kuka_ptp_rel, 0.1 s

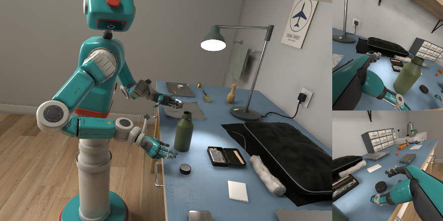R joints -42 47 19 130 -33 -40 159, 304 -310 66, 89 26 -37, 30 -95 7, 49, tips 10 3 83, 16 62 84, 4 62 83, -7 27 43, -14 25 39. L joints 28 19 -62 128 -20 -52 123, 309 -97 120, 25 -94 -24, -97 -24 -6, 63, tips 10 25 69, 13 -89 70, 3 -88 71, -8 -88 68, -20 -83 55. Torso joints 260. Camera 202 -912 481, 11 90 -42, 99 -6 12

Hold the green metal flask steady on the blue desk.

R: PTP_REL {A1 -5.30, A2 5.42, A3 6.10, A4 -3.75, A5 7.98, A6 6.08, A7 -5.52}
R: GRIP(56.5)
L: PTP_REL {A1 0.57, A2 -1.38, A3 0.00, A4 -2.86, A5 -0.25, A6 1.38, A7 0.36}
